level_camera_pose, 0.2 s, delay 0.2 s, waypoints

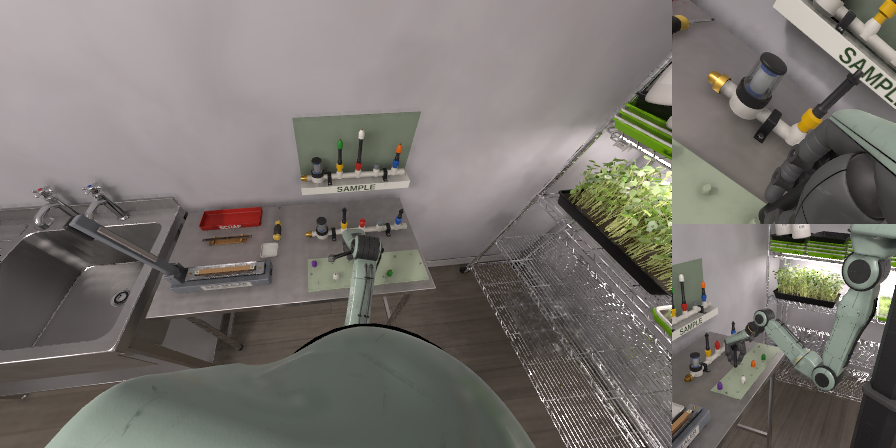R 52 754 460, 0 100 1, -11 -1 99, 4, tips 20 43 148, 31 67 150, 8 65 149, -13 48 77. Base. Head 25 51. Camera 818, 0 78 63, 100 0 0
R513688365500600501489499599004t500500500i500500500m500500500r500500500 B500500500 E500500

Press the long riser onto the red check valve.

R520677381500600500490500599000t501508498i499495498m500497498r500500496 B500500499
